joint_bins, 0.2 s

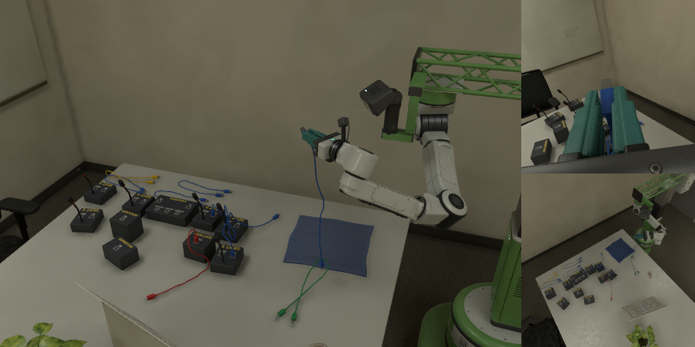R joints -111 69 65 97 -143 -60 -121, 670 345 606, 84 -54 -1, -54 -84 0, 14. Torso joints 487. Base. Camera 279 1703 1314, 33 -79 -51, -93 -36 -3

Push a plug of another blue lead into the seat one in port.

139 132 126 127 126 128 126 0 128 128 128 128
